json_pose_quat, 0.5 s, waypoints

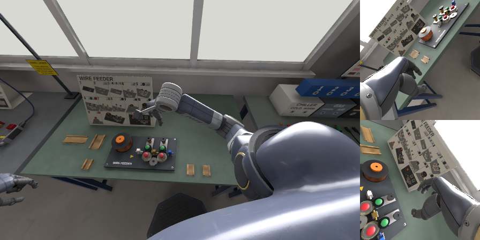R 475 -89 186, 1 1 -100, 98 17 1, 55, tips 15 11 124, 24 82 125, 6 82 125, -10 40 66, -22 39 60. L 400 438 131, 1 -1 -100, -62 78 -2, 17, tips 15 -24 125, 16 -69 126, 7 -43 74, -10 -41 66, -22 -39 59. Base. Head -26 52. Camera 101 -32 634, 56 -27 -78, -44 -90 0
{"right": {"position": [0.475, -0.089, 0.186], "rotation": [0.001, 0.643, 0.766, 0.004], "gripper": 0.055, "thumb": [0.015, 0.011, 0.124], "index": [0.024, 0.082, 0.125], "middle": [0.006, 0.082, 0.125], "ring": [-0.010, 0.040, 0.066], "little": [-0.022, 0.039, 0.060]}, "left": {"position": [0.400, 0.438, 0.131], "rotation": [0.001, -0.329, 0.944, -0.008], "gripper": 0.017, "thumb": [0.015, -0.024, 0.125], "index": [0.016, -0.069, 0.126], "middle": [0.007, -0.043, 0.074], "ring": [-0.010, -0.041, 0.066], "little": [-0.022, -0.039, 0.059]}, "base": [0.000, 0.000, 0.000], "head": [-0.452, 0.900]}

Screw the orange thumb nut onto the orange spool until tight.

{"right": {"position": [0.473, -0.101, 0.187], "rotation": [0.000, 0.635, 0.772, 0.005], "little": [-0.021, 0.039, 0.060]}, "left": {"gripper": 0.016, "thumb": [0.015, -0.025, 0.125], "index": [0.015, -0.069, 0.126], "middle": [0.007, -0.043, 0.075], "little": [-0.021, -0.039, 0.059]}, "head": [-0.450, 0.900]}
